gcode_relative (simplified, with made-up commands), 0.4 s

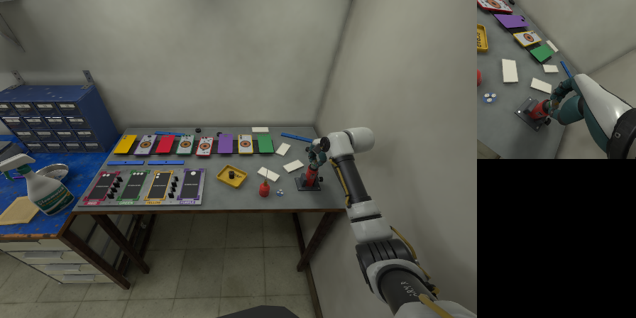R 569 -436 135, 6 -2 -100, 100 0 6, 15, tips 15 30 124, 24 60 125, 7 61 125, -10 43 56, -22 42 51. Base. Head -13 42. Camera 80 -21 682, 71 -16 -68, -22 -98 0

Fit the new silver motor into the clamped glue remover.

G91 G1 X-0.2 Y0.3 Z-10.7 A0.0 B0.0 C0.0 S0.1
